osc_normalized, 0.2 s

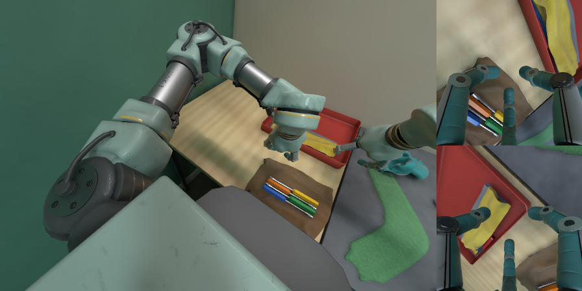R 582 -104 104, 44 13 -89, -89 -7 -45, 62, tips 0 -39 147, 34 19 147, -34 20 147. L 462 78 92, 44 0 -90, 90 0 44, 34, tips 0 25 146, 21 -12 147, -22 -13 146. Base. Camera 85 49 480, 49 41 -77, 64 -77 0

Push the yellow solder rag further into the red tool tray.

[0.054, 0.061, -0.011, -0.012, -0.088, -0.036, 0.12, 0.000, 0.000, 0.000, 0.000, 0.000, 0.000, 0.000, 0.000, 0.000, 0.169, 0.061, 0.006, 0.002, -0.095, 0.004, 0.52, 0.000, 0.000, 0.000, 0.000, 0.000, 0.000, 0.000, 0.000, 0.000, 0.000, 0.000, 0.000]
